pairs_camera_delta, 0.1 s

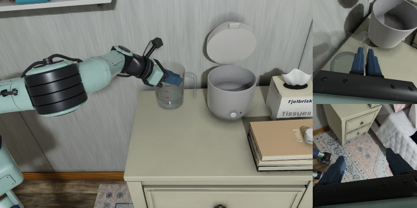R -360 199 207, 69 20 70, 72 -6 -69, 94. L 68 -83 879, 78 20 59, 37 62 -70, 11. Camera 645, -10 -76 -64

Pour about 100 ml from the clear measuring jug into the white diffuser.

R: position x=+0 y=+0 z=+0 rotation rx=-0.1 ry=+0.0 rz=+0.0 | L: position x=-11 y=+4 z=-3 rotation rx=+1.7 ry=+9.6 rz=+7.8 grip=-10
